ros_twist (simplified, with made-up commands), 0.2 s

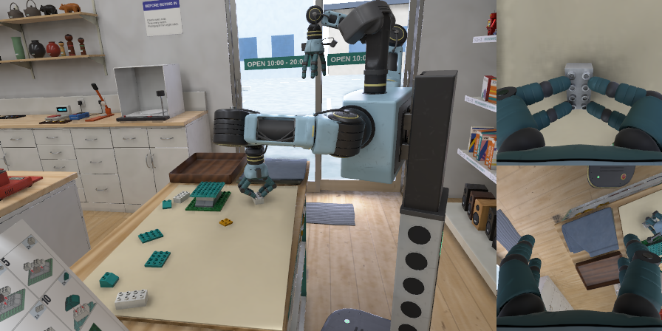R 359 -311 426, 0 0 -100, 0 100 0, 112, tips 19 -66 131, 19 66 131, -19 66 131, -19 -66 131. L 421 81 25, -1 0 -100, -72 -69 0, 18, tips 19 17 109, 19 -17 109, -19 -17 109, -19 17 109. Base. Camera -171 1039 518, 52 -80 -31, -85 -53 -6

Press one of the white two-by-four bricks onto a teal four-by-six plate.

right_twist: {linear: {x: 0.000, y: 0.000, z: 0.000}, angular: {x: 0.00, y: 0.00, z: 0.00}}
right_gripper: {position: 0.112}
right_thumb: {thumb_x: 0.000, thumb_y: 0.000, thumb_z: 0.000}
right_index: {index_x: 0.000, index_y: 0.000, index_z: 0.000}
right_middle: {middle_x: 0.000, middle_y: 0.000, middle_z: 0.000}
right_ring: {ring_x: 0.000, ring_y: 0.000, ring_z: 0.000}
left_twist: {linear: {x: 0.000, y: 0.000, z: 0.000}, angular: {x: 0.00, y: 0.00, z: 0.00}}
left_gripper: {position: 0.000}
left_thumb: {thumb_x: 0.000, thumb_y: 0.000, thumb_z: 0.000}
left_index: {index_x: 0.000, index_y: 0.000, index_z: 0.000}
left_middle: {middle_x: 0.000, middle_y: 0.000, middle_z: 0.000}
left_ring: {ring_x: 0.000, ring_y: 0.000, ring_z: 0.000}
cmd_vel: {linear: {x: 0.000, y: 0.000}, angular: {z: 0.00}}
